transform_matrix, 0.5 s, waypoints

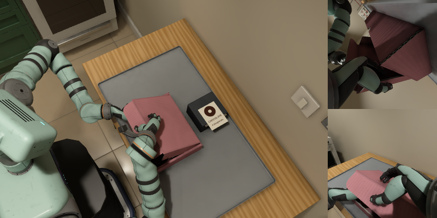R 402 20 183, -13 59 -80, 99 16 -4, 48, tips 13 9 105, 18 70 105, 4 70 106. L 440 115 109, 99 12 1, -11 98 -18, 27, tips 13 -18 104, 16 -57 105, 4 -58 105. Base. Camera 247 -359 1192, 22 35 -91, 87 -50 1
right matrix: -0.109 0.986 -0.126 0.402 0.792 0.163 0.588 0.020 0.600 -0.036 -0.799 0.183; gripper: 0.048; thumb: 0.013 0.009 0.105; index: 0.018 0.070 0.105; middle: 0.004 0.070 0.106
left matrix: 0.032 -0.111 0.993 0.440 -0.173 0.978 0.115 0.115 -0.984 -0.175 0.012 0.109; gripper: 0.027; thumb: 0.013 -0.018 0.104; index: 0.016 -0.057 0.105; middle: 0.004 -0.058 0.105
base: 0.000 0.000 0.000

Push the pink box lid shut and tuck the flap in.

right matrix: -0.108 0.986 -0.127 0.402 0.793 0.163 0.588 0.020 0.600 -0.037 -0.799 0.183; thumb: 0.013 0.008 0.105; middle: 0.003 0.069 0.105
left matrix: 0.031 -0.112 0.993 0.425 -0.172 0.978 0.115 0.114 -0.985 -0.175 0.012 0.109; gripper: 0.026; thumb: 0.013 -0.020 0.104; index: 0.017 -0.059 0.105
